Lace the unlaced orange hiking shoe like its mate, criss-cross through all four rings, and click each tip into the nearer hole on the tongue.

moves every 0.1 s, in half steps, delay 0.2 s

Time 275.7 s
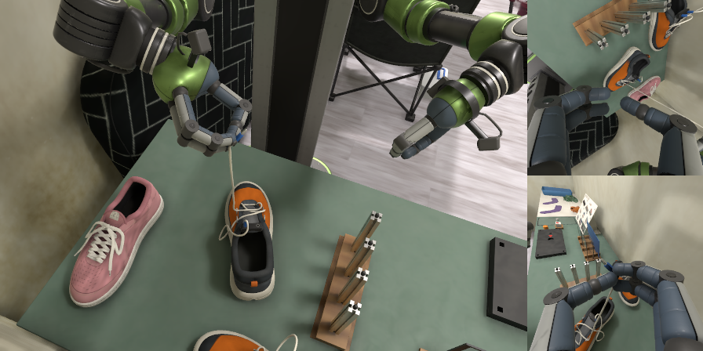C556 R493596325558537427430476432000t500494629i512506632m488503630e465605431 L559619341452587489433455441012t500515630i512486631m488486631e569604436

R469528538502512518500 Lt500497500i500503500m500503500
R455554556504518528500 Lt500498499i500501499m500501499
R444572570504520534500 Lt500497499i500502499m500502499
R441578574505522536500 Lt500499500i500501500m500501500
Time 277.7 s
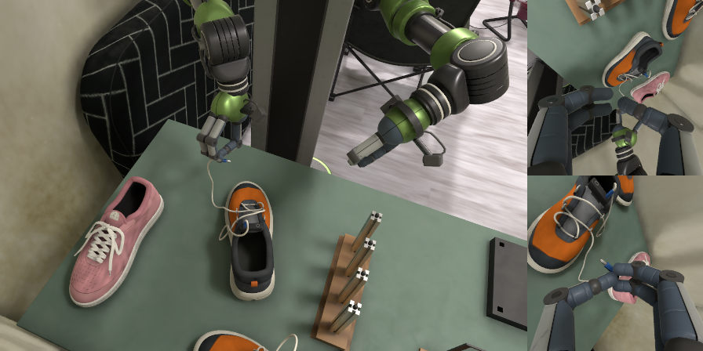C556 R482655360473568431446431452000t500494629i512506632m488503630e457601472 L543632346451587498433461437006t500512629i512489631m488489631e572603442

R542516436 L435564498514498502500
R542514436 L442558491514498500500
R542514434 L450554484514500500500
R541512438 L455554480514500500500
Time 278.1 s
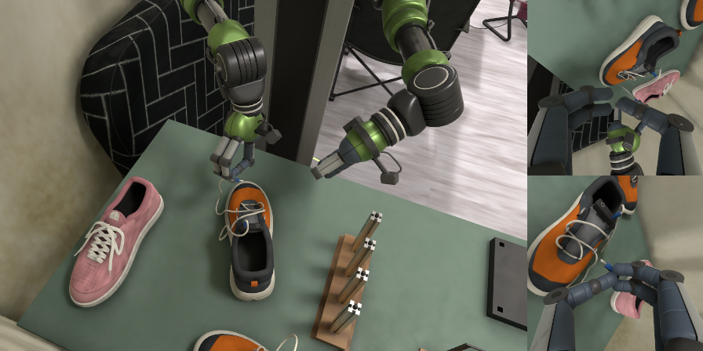C556 R489659350473568432446430452000t500494629i512506632m488503630e460604461 L530644347451587506433466434006t500512629i512489631m488489631e577603442

R529508456 L457552475514500502500
L458554473514500502500
L458554471512500500500
L460550475512500500500
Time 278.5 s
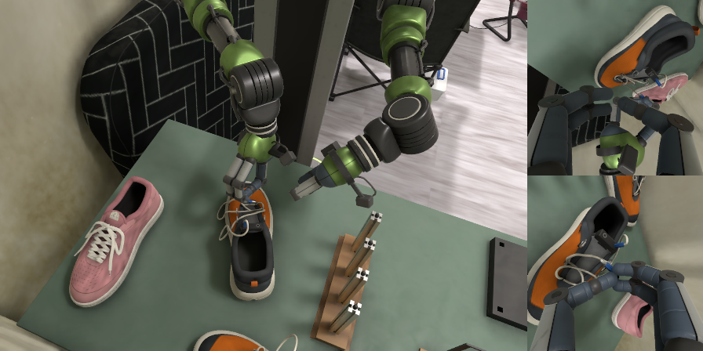C556 R495661341473568432446431452000t500494629i512506632m488503630e465606449 L523653343450586514433472432006t500512629i512489631m488489631e578605433

R501500504 L471534481
hold
L496504499
hold
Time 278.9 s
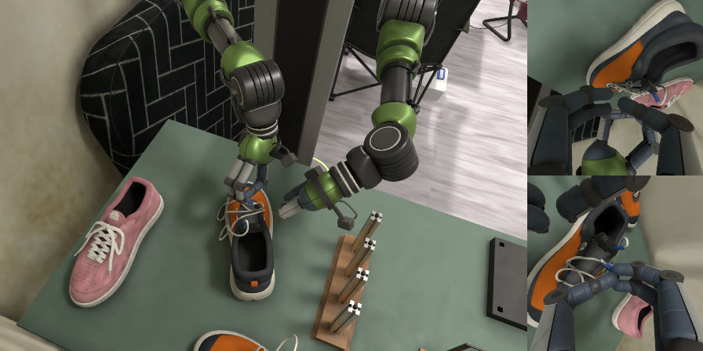C556 R496661340473568432446431452000t500494629i512506632m488503630e465606448 L516661339450584519433476430006t500512629i512489631m488489631e577606424

L500500502500500500500
L500498502
R502506498502500500500 L498502498
R505518491 L493508493500502500500
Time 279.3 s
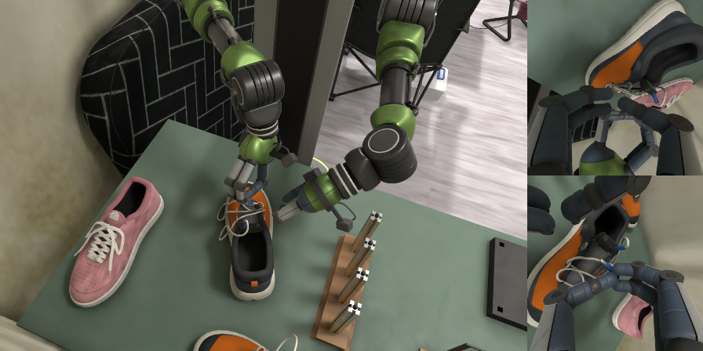C556 R496661340473568432446431452000t500494629i512506632m488503630e465606448 L516662339450584519433476430006t500512629i512489631m488489631e576606423

R508526487 L491512491
R510530487
R511528491
R508526497
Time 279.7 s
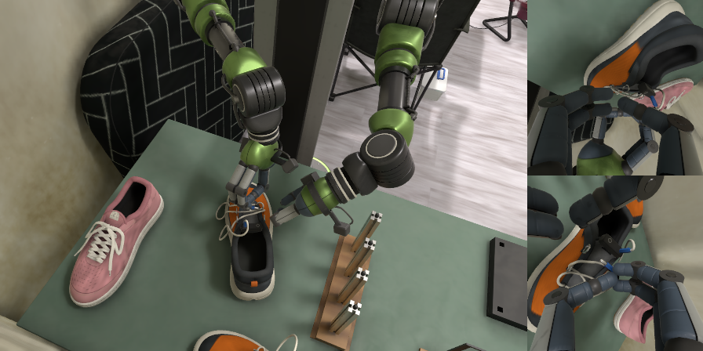C556 R497664339473569433446431451000t500494629i512506632m488503630e466606446 L515663337450584520432476430006t500512629i512489631m488489631e576606421

R506518499500500500500
R502510502
hold
hold
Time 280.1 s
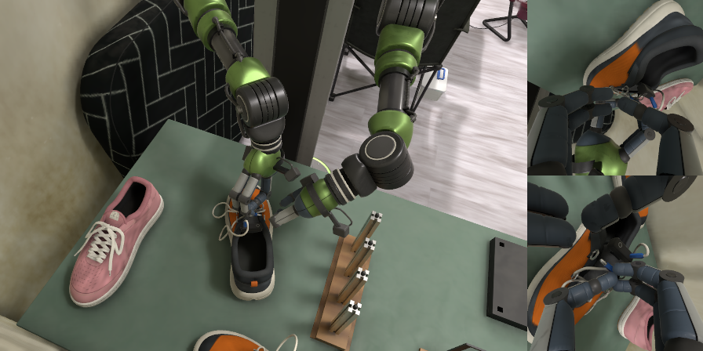C556 R498668338473569433446431451000t500494629i512506632m488503630e467606444 L515663337450584520432476430006t500512629i512489631m488489631e576606421

hold
hold
R502500500511502511500
R502502498520502518500
R506502497522502515500
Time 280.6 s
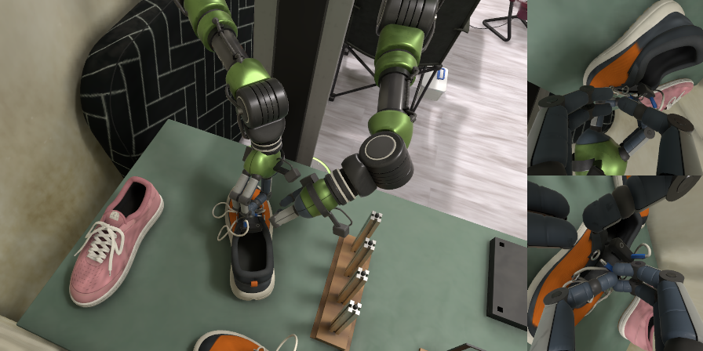C556 R498669338473569433446431451000t500494629i512506632m488503630e467606444 L515663337450584520432476430006t500512629i512489631m488489631e576606421

R506502499517502508500
R508502501510502499500
R508504501505500493500
R508504501500500488500
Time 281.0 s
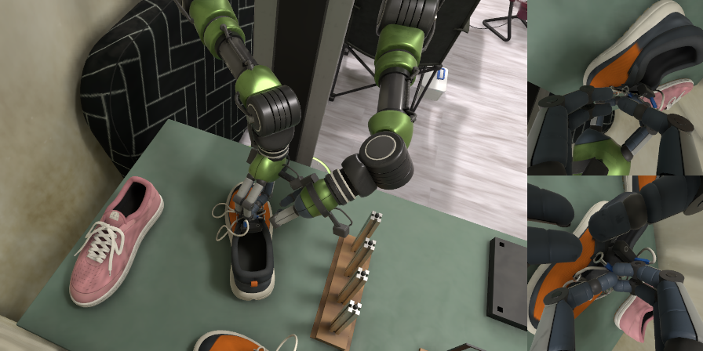C556 R498669337467573441451433445000t500494629i512506632m488503630e470606437 L515663337450584520432476430006t500512629i512489631m488489631e576606421

R510502501500500486500
hold
hold
hold
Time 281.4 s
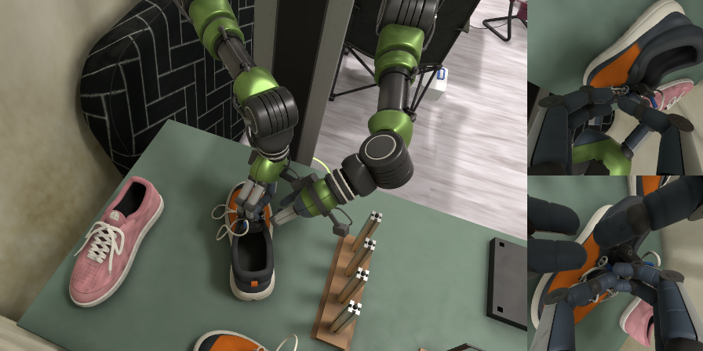C556 R500670337471576442447437443000t500494629i512506632m488503630e471606437 L515663337450584520432476430006t500512629i512489631m488489631e576606421

hold
L500500500514486500500
R501500504500500498500 L502500498525474503500
R502502504495502493500 L502500498525474503500
R504504503492502485500
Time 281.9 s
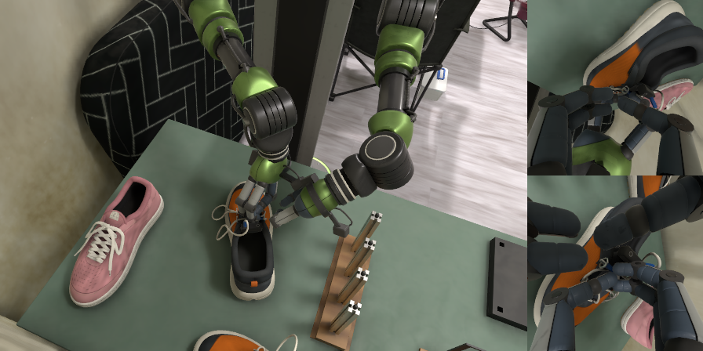C556 R501670337472577442446438443000t500494629i512506632m488503630e471606437 L515663337450584521433478429006t500512629i512489631m488489631e576606421

R508504503489502479500
R508502503489502477500
R508500501489500479500
R508500501492500481500
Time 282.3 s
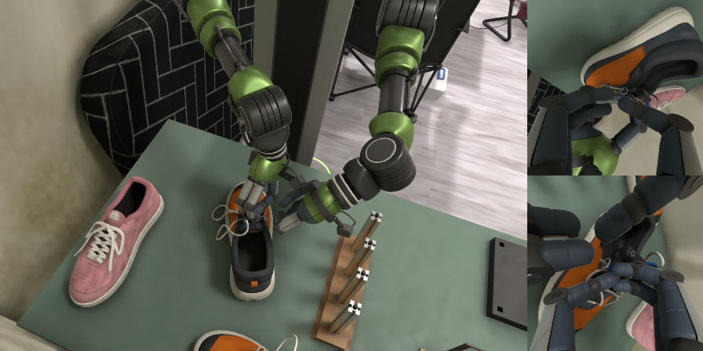C556 R502671337477577440441440446000t500494629i512506632m488503630e469606439 L515664337446581524442485420006t500512629i512489631m488489631e576606420

R506500501494500487500
hold
R500500502498500498500
hold
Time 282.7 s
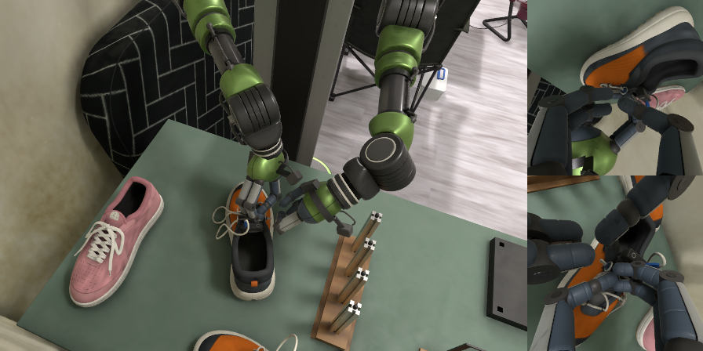C556 R503671337485576436434444449000t500494629i512506632m488503630e468606443 L515663337446581524442485420006t500512629i512489631m488489631e576606420

hold
hold
hold
L498498502
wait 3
L496508501500500498500
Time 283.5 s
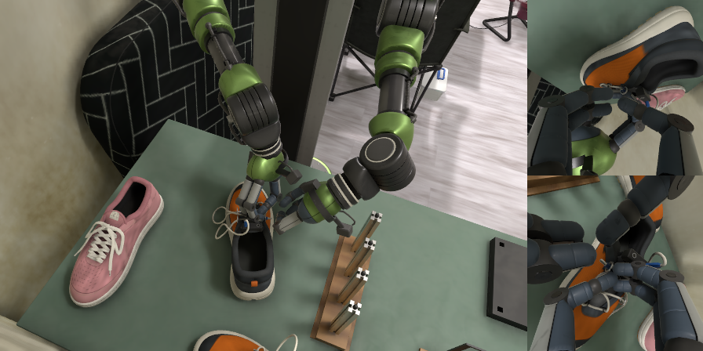C556 R503671337486575436434444450000t500494629i512506632m488503630e468606443 L515663337446581524442485420006t500512629i512489631m488489631e576606420

L492516501t500499500i500501500
L490522499498500496500
L490522497
L490522497498498496500
L490522497
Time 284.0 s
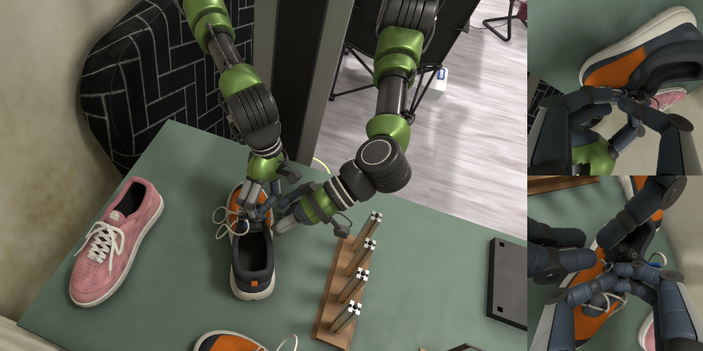C556 R503671337486575436434444450000t500494629i512506632m488503630e468606443 L514665337447581524442486420005t500512629i512489631m488489631e575606419

L490520499499500496500
L490516501
L488510502
L488508504
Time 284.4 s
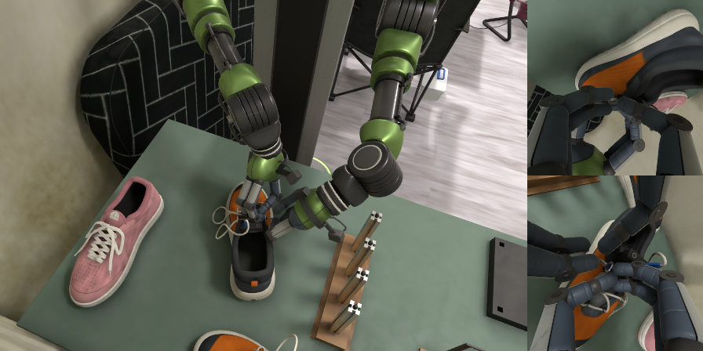C556 R503671337486575436434444450000t500494629i512506632m488503630e468606443 L512670336449583523442486420004t500511629i512490630m488489631e575606418

L488504504
L488504504
hold
hold
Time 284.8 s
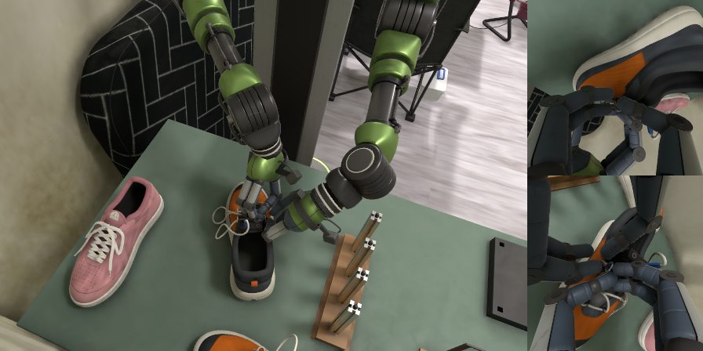C556 R503671337486575436434444450000t500494629i512506632m488503630e468606443 L510671336449583523442487420004t500511629i512490630m488489631e575606417

L498500502
Lt500501501
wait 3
Lt500502501
Lt500501501i500501500m500501500
Lt500496500i500505500m500505500
hold
Lt500495500i500505500m500505500
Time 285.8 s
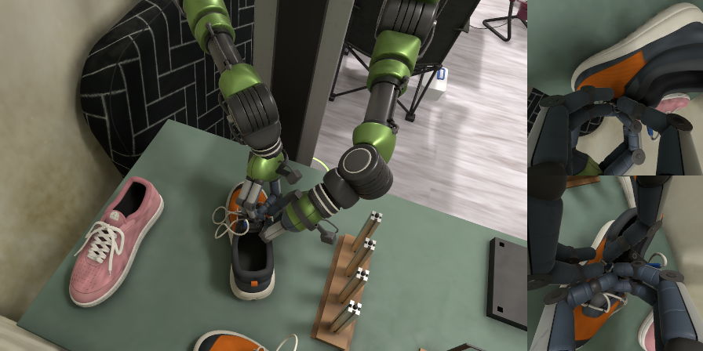C556 R503671337486575436434444449000t500494629i512506632m488503630e468606443 L509672336449583523442486420004t500511629i512490630m488489631e575606417

Lt500499499i500501499m500501499
Lt500498499i500501499m500502499
hold
hold
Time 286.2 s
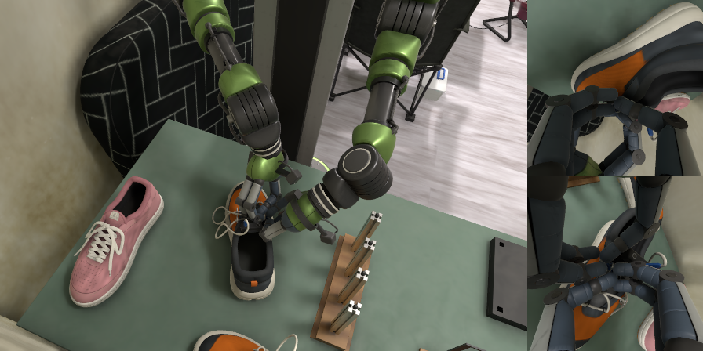C556 R503671337486575436434444449000t500494629i512506632m488503630e468606443 L509672336449583523442486420000t500507629i512495630m488493631e575606417

hold
hold
hold
hold
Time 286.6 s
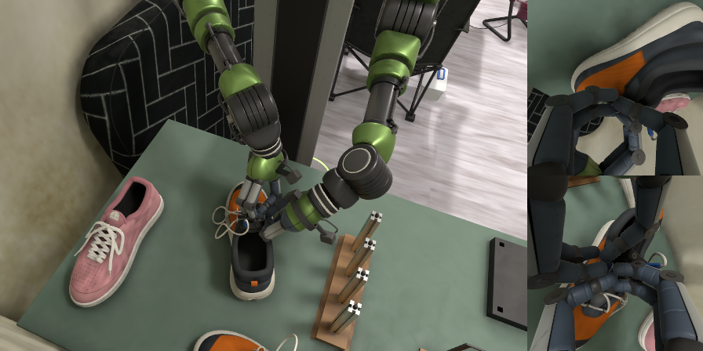C556 R503671337486575436434444449000t500494629i512506632m488503630e468606443 L509672336449583523442486420000t500507629i512495630m488493631e575606417

hold
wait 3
Rt500500499i500498497m500501499
Rt500495500i500504498m500507500
Rt500491501i500508499m500511501
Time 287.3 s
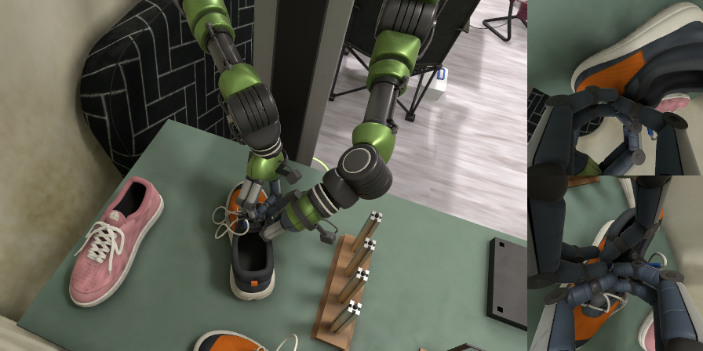C556 R503671337486575436434444449000t500494629i512506632m488503630e468606443 L509672336449583523442486420000t500507629i512495630m488493631e575606417

Rt500490502i500508500m500510501
Rt500491502i500506500
Rt500493501
Rt500494501
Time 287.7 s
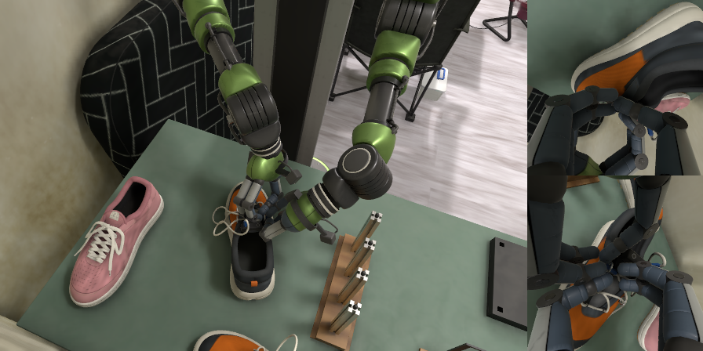C556 R503671337486575436434444450008t500487629i512513631m488513631e468606443 L509672336449583523442486420000t500507629i512495630m488493631e575606417

hold
hold
hold
Rt500499502
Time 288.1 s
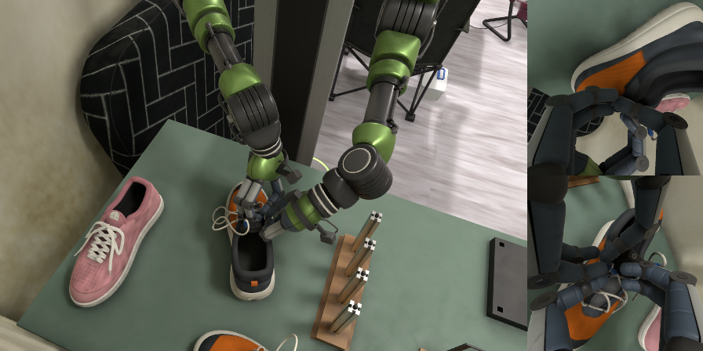C556 R503671337486575436434445449015t500483629i512515630m488514631e468606443 L509672336449583523442486420000t500507629i512495630m488493631e575606417

hold
Rt500500502
hold
Rt500500501 L502498502499500496500
R498498502 L506498501499498492500
R496496502 L508498501498498488500
Rt500501500 L508498501498500486500
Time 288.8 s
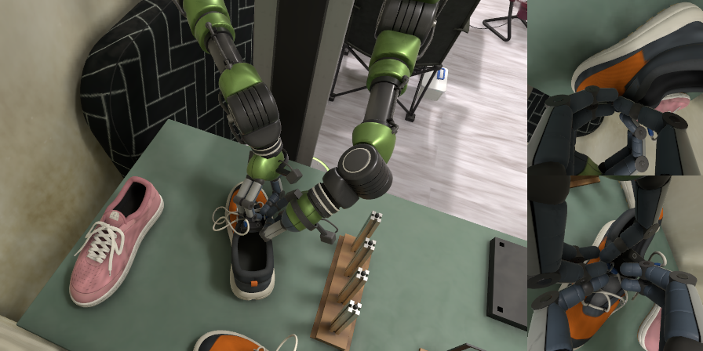C556 R504671337486575436434445449014t500483630i512515630m488514631e468606443 L509672336450583523442487420000t500507629i512495630m488493631e575606417

R496496502t500501500 L508498501500500486500
L508498501500500486500
Rt500501499 L506498501
hold
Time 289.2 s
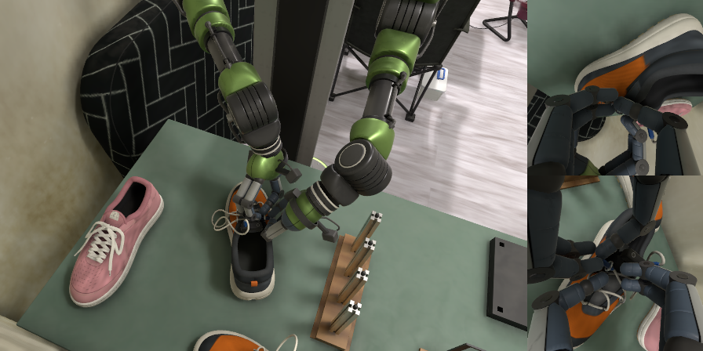C556 R503671337486575436434445449014t500483630i512515630m488514631e467606444 L511672336456587522441491420000t500507629i512495630m488493631e575606417

hold
hold
hold
hold
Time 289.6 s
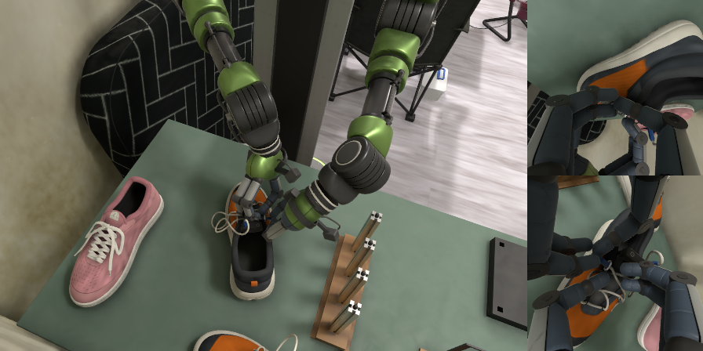C556 R503670337486575436434445449013t500484630i512515630m488514631e467606444 L512672336459589522441493420000t500507629i512495630m488493631e575606417

hold
hold
hold
hold
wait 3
